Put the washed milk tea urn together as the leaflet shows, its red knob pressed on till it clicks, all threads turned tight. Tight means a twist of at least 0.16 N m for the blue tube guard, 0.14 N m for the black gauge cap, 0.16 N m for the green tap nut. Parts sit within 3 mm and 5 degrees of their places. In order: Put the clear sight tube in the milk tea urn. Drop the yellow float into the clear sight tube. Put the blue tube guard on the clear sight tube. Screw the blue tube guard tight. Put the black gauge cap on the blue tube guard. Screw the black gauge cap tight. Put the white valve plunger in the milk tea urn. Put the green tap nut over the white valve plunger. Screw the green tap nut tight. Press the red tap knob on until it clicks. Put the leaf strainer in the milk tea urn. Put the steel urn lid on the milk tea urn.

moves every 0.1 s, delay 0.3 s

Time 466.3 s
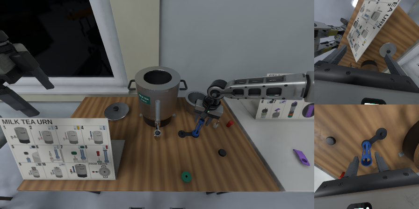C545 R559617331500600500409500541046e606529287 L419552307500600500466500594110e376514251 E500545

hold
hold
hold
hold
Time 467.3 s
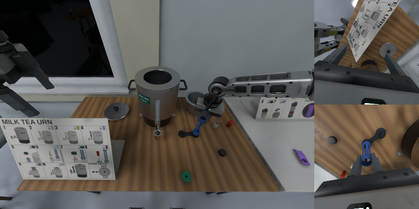C545 R559610331500600500409500541027e608524285 L419552307500600500466500594110e376514251 E500545

R492437500500490500500e498475494
R488437499500486500500e494475497
R481439499500485500500e488474501
R474443499500485500500
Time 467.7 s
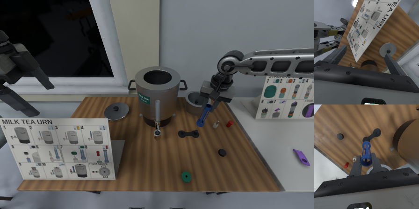C545 R558584331500600501406499535027e609513281 L419552307500600500466500594110e376513251 E500545

R466449498500485499500
R458455498500484500500
R450463498500484500500
R444472498500485500500e457482517
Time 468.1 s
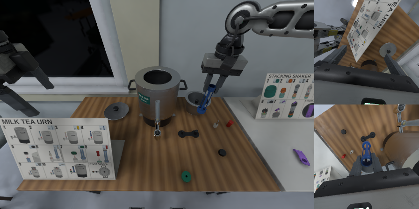C545 R549558330500600500401500513027e602503284 L419552307500600500466500594110e376513251 E500545

R440482498500485500500e453486517
R439489499501485500500e451491516
R445497499501488500500e455497513
R454501499500491501500e462500510
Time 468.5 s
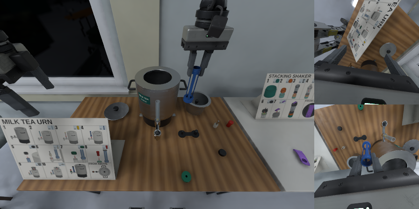C545 R526543329500600500401500490027e583495291 L419552307500600500466500594110e376513251 E500545

R471506499
R485509500
R495507500
R499502500
